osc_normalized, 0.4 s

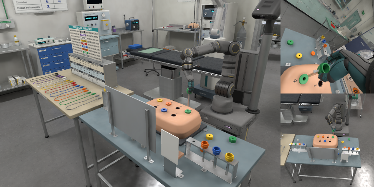R 348 -74 273, 1 0 -100, 71 71 1, 31, tips 13 17 105, 20 60 105, 5 60 105. Base. Camera 1308 581 757, -60 -69 -40, -74 67 -4

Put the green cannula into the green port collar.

[-0.008, -0.001, -0.065, 0.000, 0.000, 0.000, 0.60, 0.000, 0.000, 0.000, 0.000, 0.000, 0.000, 0.000, 0.000, 0.000, 0.000, 0.000, 0.000]
